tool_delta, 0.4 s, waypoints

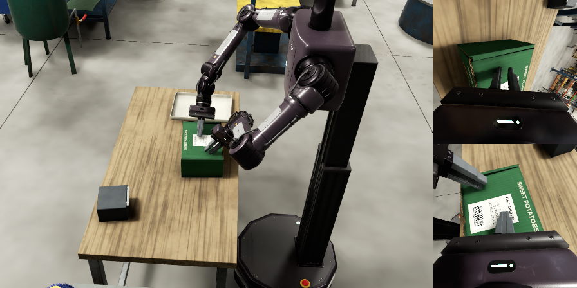R -33 1213 1501, -10 70 -70, -99 -1 14, 0. L 11 1213 1395, -62 78 4, -78 -62 3, 13. Base. Camera 1332, 2 65 76, 100 -3 0

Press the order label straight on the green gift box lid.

R490434496500499500501 L501493504501500501503 B500500500
